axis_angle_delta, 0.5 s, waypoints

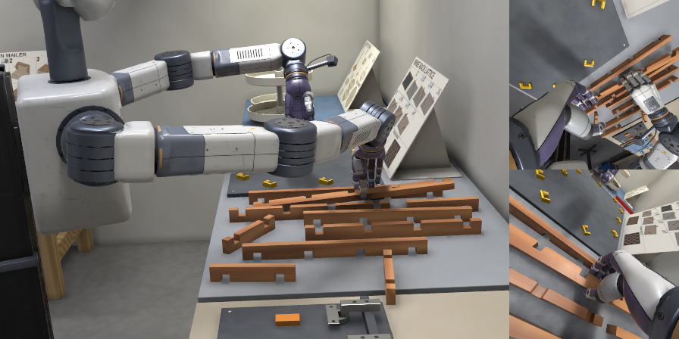R 693 54 44, 0 0 -100, 32 95 0, 27, tips 15 26 127, 23 67 125, 3 67 124, -12 74 122, -27 76 110. L 628 209 192, -25 -94 -22, -10 -20 97, 42, tips 15 -18 125, 21 -75 126, 4 -75 125, -12 -76 122, -28 -78 109. Base. Camera -3 -1363 598, 28 91 -30, 95 -31 -6

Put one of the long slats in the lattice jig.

right position: -1.5 0.3 9.3; rotation: 0.90 -0.26 0.36 6.8; gripper: 1.2; thumb: 0.1 2.3 -0.6; index: -0.1 -1.0 -0.3; middle: 0.1 -1.0 -0.3; ring: 0.0 0.0 0.0
left position: -0.8 -3.0 -2.1; rotation: -0.65 0.03 0.76 0.4; gripper: 4.2; thumb: 0.0 0.0 0.0; index: 0.0 0.0 0.0; middle: 0.0 0.0 0.0; little: 0.0 0.0 0.0
base: 0.0 0.0 0.0
